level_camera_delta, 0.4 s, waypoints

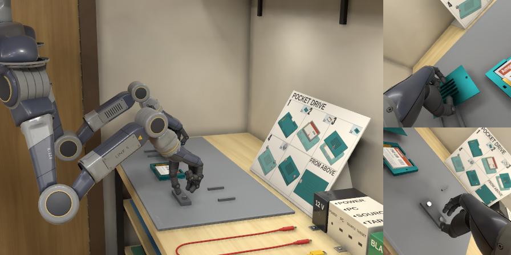R -18 523 1374, 0 100 0, 81 0 59, 24, tips 15 28 124, 24 66 125, 6 67 125, -10 40 66, -22 39 60. L -69 533 1809, -2 100 9, -98 0 -22, 22, tips 17 -21 107, 17 -71 108, 6 -45 63, -10 -43 56, -22 -42 51. Base. Camera 575, 0 25 97, 100 0 0

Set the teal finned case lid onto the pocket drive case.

R500500500500500500501t500500500i500500500m500500500r500500500l500500500 L497501388500494500485t501490497i501510497m500500500r500500500l500500500 B500500500
